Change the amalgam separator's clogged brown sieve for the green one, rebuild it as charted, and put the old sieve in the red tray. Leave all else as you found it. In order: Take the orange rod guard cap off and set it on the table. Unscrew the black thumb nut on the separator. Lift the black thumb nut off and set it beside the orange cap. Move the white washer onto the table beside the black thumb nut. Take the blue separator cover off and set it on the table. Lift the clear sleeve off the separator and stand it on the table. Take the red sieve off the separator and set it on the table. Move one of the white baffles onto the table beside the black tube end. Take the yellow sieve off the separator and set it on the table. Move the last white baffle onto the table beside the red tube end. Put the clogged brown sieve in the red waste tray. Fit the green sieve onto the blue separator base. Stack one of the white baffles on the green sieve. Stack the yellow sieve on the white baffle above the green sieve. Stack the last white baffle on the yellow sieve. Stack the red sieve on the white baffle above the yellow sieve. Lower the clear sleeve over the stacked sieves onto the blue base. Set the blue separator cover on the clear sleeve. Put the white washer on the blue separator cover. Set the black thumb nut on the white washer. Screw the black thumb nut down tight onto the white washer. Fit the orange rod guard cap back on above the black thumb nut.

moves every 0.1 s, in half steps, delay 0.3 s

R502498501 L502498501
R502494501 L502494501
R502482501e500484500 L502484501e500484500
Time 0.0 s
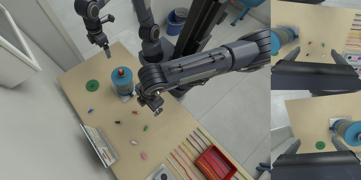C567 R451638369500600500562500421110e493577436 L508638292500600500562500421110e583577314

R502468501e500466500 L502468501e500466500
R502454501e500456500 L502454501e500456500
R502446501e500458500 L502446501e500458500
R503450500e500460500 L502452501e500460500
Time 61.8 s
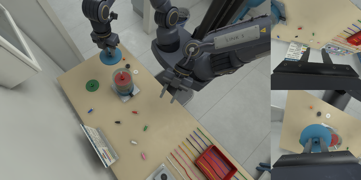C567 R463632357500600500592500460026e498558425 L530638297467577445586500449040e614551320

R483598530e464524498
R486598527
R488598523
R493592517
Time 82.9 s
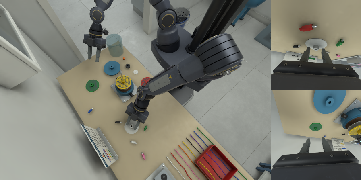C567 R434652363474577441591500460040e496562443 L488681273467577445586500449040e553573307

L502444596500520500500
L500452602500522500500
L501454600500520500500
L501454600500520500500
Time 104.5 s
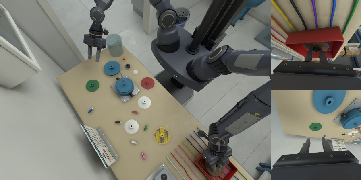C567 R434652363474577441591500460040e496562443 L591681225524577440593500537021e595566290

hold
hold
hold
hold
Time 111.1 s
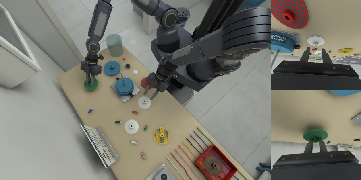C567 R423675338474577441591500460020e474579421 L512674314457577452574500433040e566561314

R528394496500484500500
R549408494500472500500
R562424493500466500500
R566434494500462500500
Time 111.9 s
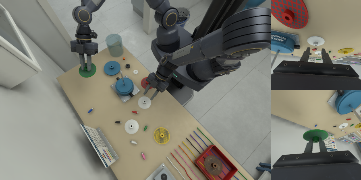C567 R436633337490577437599500484020e491563430 L512674314457577452574500433040e565561314

R594480490500462500500
R599488490500462500500
R603494491500462500500
R586504494498468499500
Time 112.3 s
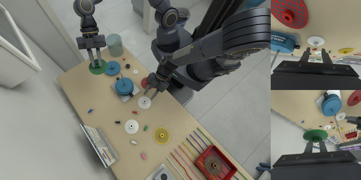C567 R453625335508577436599500513020e495561433 L512674314457577452574500433040e565561314

R564514494498478499500
R535524496501488498500
R516526499
R504518501500498500500
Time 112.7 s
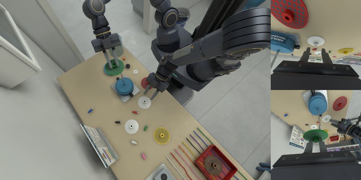C567 R473624333525576441592500539020e497559434 L512674314457577452574500433040e565561314

R502504501
hold
hold
R502500501
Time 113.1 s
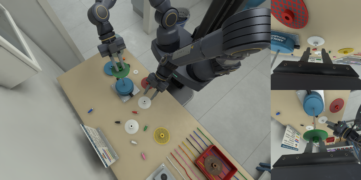C567 R478629332529576442590500545020e495560433 L512674314457577452574500433040e565561314

R502504501
R502508501
R503510500
R503510500
R502510501
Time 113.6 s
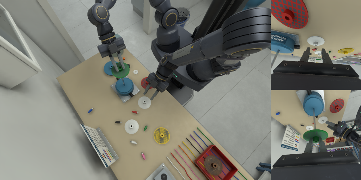C567 R478629332529576442589500545020e495561433 L512674314457577452574500433040e565561314

R502510501
R502510501
R503510500
R503510500
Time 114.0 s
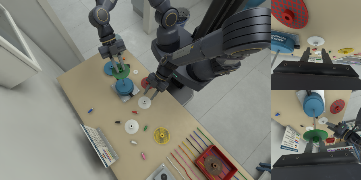C567 R478631332529576442589500545020e494561432 L512674314457577452574500433040e565561314

R502510501
R502510501
R503508500
R503510500
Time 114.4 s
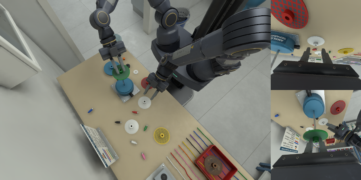C567 R478634332529576442589500545020e493562432 L512674314457577452574500433040e565561314

R502510501
R502510501
hold
R502498501
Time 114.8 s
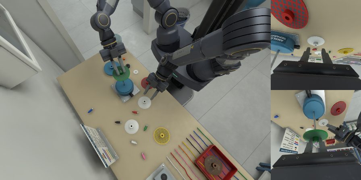C567 R478637332529576442589500545020e492562432 L512674314457577452574500433040e565561314

hold
R503498500
hold
hold
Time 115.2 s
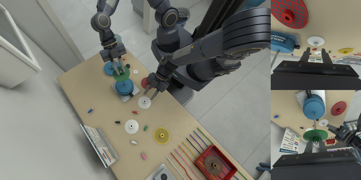C567 R478637332529576442590500545020e492563432 L512674314457577452574500433040e565561314

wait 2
R503494502
hold
R502500501
R503506500
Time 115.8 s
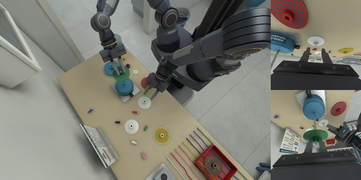C567 R478637332529576442589500545020e492562431 L512674314457577452574500433040e566561314

R503508500
hold
R502502501
hold
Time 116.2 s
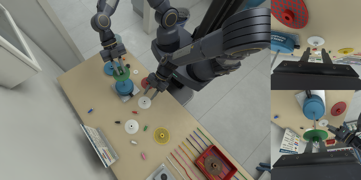C567 R478637332529576442589500545020e492562432 L512674314457577452574500433040e566561314

hold
hold
R503516500
R503536500
R502558501
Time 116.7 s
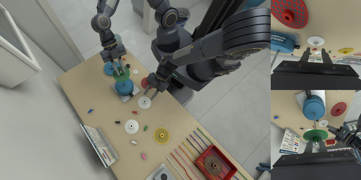C567 R478638332529576442589500545020e491563431 L512674314457577452574500433040e565561314

R502572501
R502580501
R502578501
R503576502
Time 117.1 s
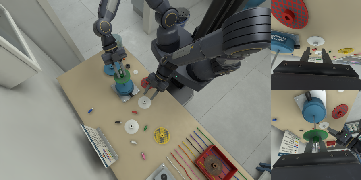C567 R478644332529576442589500545020e488565430 L512674314457577452574500433040e565561314

R502568501
R503552500
R503532500500500500520
R502514501
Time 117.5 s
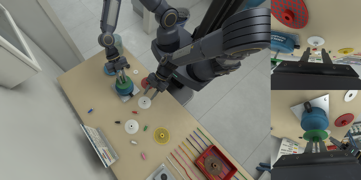C567 R478661332529576442589500545020e480573427 L512674314457577452574500433040e566561314

R502504501
hold
hold
hold
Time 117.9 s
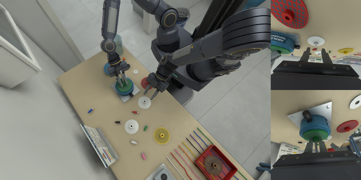C567 R478671332529576442589499545020e475577425 L512674314457577452574500433040e566561314

hold
hold
R495480514 L496508495
R489460529 L489520487
R479438546 L484530481
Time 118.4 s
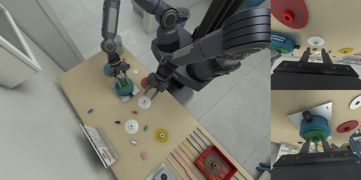C567 R478672332529576442589499545040e475577425 L512674314457577452574500433040e566561314

R472422559 L479538477
R469416566502502501500 L483532480
R468422571504506501486 L489524485500500500460
R469448576512514501500 L496510492
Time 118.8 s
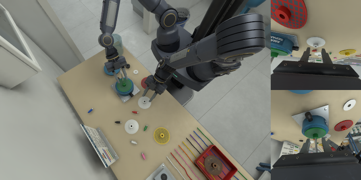C567 R475664338529576442589500545040e480573431 L510678311457577452574500433040e562564312

R469476579520522500500 L501502498
R471494580524526500500
R473502577524528500500
R475506576526528502500
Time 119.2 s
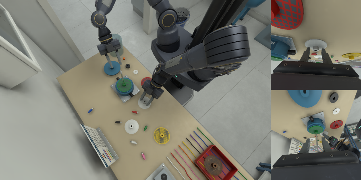C567 R468649353525579444592499540040e493563441 L507683308457577452574499433040e557569310

R475508576526528502500
R476508577527530500500
R476506577527530500500
R476504577526530502500
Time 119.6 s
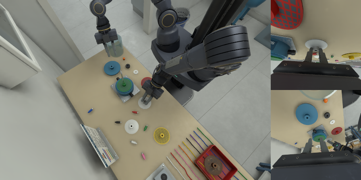C567 R461649371515588455598493519026e503558443 L507683308457577452574500433021e557569310

R476504577526528502500
R477506580526528502500
R477506580526530502500
R476504577526530502500
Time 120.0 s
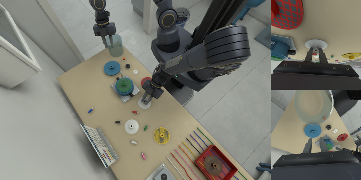C567 R456650385507595469600492498026e508556444 L507683308457577452574500433021e557569310

R480502572526526502500
R485502558522522501500
R490502545514516501500
R495500524507508500500
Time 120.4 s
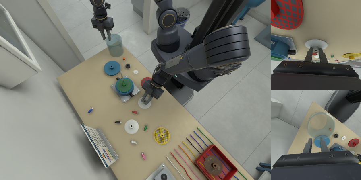C567 R450652404501599489596496472026e510555444 L507683308457577452574500433021e557569310

hold
hold
hold
hold
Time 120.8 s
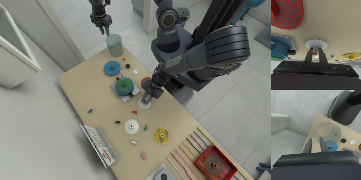C567 R447652414500600499592500461026e509555444 L507683308457577452574500433021e557569310

L502478501
L502452501
R503498500 L498424503500502500500
L494402505500504500500
L487394511500504500500
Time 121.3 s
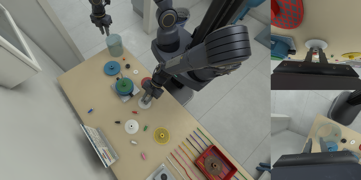C567 R447652414500600500592500460026e509555444 L506682308457577452574500433021e558568310

L481396516500506500500
L479396519500508500500
L479396519500508500500
L475396521500510500500
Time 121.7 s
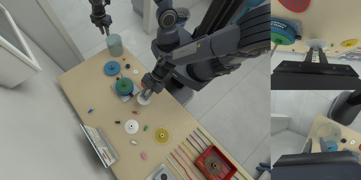C567 R447652414500600500592500460026e509555444 L505665309456577453573500431021e575557314

L468402526500510500500
L457408535499512502500
L447422543499514502500
L434450553500516500500
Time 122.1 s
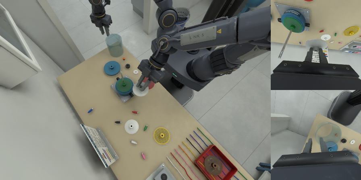C567 R447652414500600500592500460026e509555444 L499640314453577457568500427021e588552316

L424474561500516500500
L435498552499514502500
L452512539499510502500
L476522522
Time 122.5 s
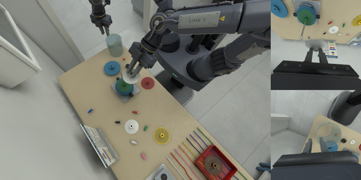C567 R447652414500600500592500460026e509555444 L487623323449577462560500420021e586552318

L494526508
L502516501
L503504500500502500500
hold
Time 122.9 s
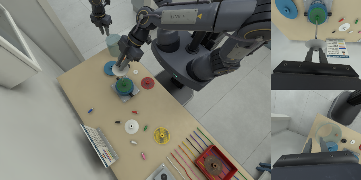C567 R447652414500600500592500460026e509555444 L476626332446577465554499416021e574555320

hold
hold
L506504499
L506508499
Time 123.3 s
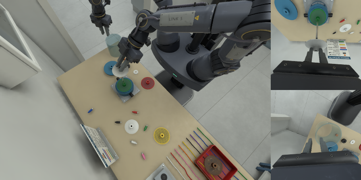C567 R447652414500600500592500460026e509555444 L476628332446577465553500415021e573555320

L503510500
L503510500
L503510500
L503510500
L503510500
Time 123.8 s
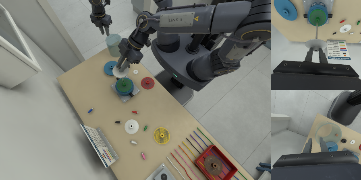C567 R447652414500600500592500460026e509555444 L476629332446577465553500415021e573556320

L503510500
L504510501
L504510501
L503510500
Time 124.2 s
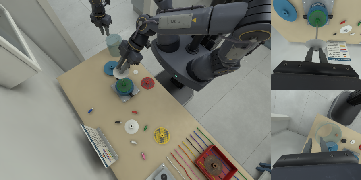C567 R447652414500600500592500460026e509555444 L476632332446577465553499415021e572556320

L503510500
L503510500
L503508500
L503508500
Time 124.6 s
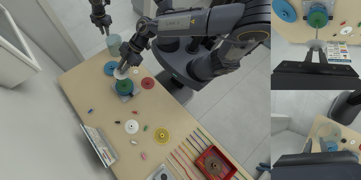C567 R447652414500600500592500460026e509555444 L476635332446577465553499415021e571556321

hold
hold
L503502500
L503522500
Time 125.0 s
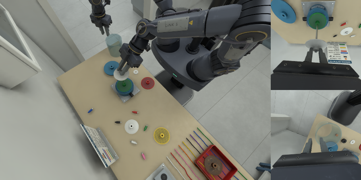C567 R447652414500600500592500460026e509555444 L476637332446577465553499415021e570557321

L503544500
L503566500e466518500
L503580500
L504584498
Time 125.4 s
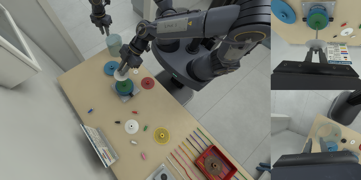C567 R447652414500600500592500460026e509555444 L476639332446577465554500416021e569557321

L504580501
L504560501
L503540500502500501519
L503518500
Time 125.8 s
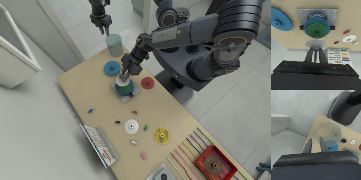C567 R447652414500600500592500460026e509555444 L476656332446577465553499416021e560561322

hold
hold
L503498500
hold
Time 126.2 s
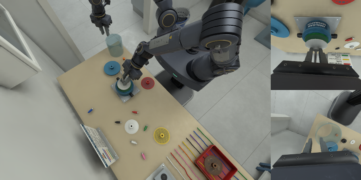C567 R447652414500600500592500460026e509555444 L476666332446577466554500416024e555565323

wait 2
L512484507
L527466514
L545446520500498500500
L557436517500496500500
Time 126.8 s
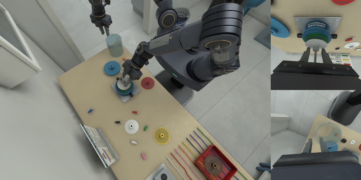C567 R447652414500600500592500460026e509555444 L476665332446577466554500416040e555565323

L565448493500490500500
L569470463500482500500
L567496435498474499500
L563512420498472499500
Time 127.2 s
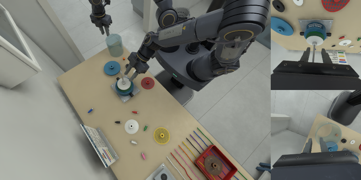C567 R447652414500600500592500460026e509555444 L484655336446577465555500416040e565558324

L561520413500472500500
L562520412500470500500
L562520412500470500500
L562520412500470500500
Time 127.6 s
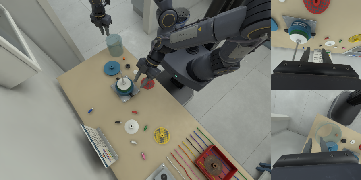C567 R447652414500600500592500460026e509555444 L499654321454576455570500428040e575554321

L561520413500472500500
L564522413500470500500
L564522413500470500500
L562522414498472499500
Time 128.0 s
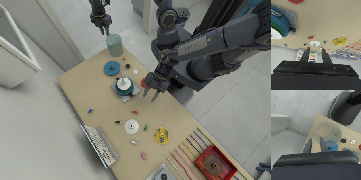C567 R447652414500600500592500460026e509555444 L511658305463577447582500443040e580554317

L561522413498472499500
L553526420500474500500
L537536433500480500500
L518544449500490500500
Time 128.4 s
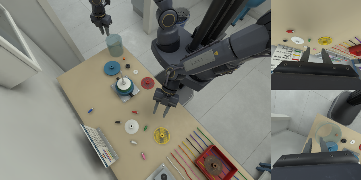C567 R447652414500600500592500460026e509555444 L526664283477577440593500464040e584555313

L505540466
L499528477
L500514490
hold
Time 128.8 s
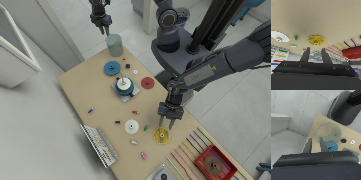C567 R447652414500600500592500460026e509555444 L532671271485577438597500476040e581558307

L502498501
hold
hold
hold
hold
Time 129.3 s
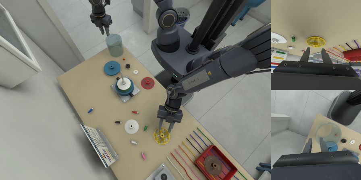C567 R447652414500600500592500460026e509555444 L531675268485577438597500476040e577561304

L500498503
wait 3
L500510493
L497520483
L494532474
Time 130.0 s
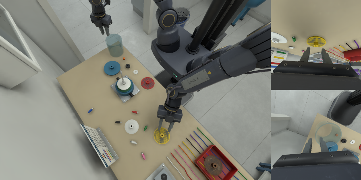C567 R447652414500600500592500460026e509555444 L531675268485577438597500476040e577561305

L494538468
L494532474
L499524482
L500512490499500502500
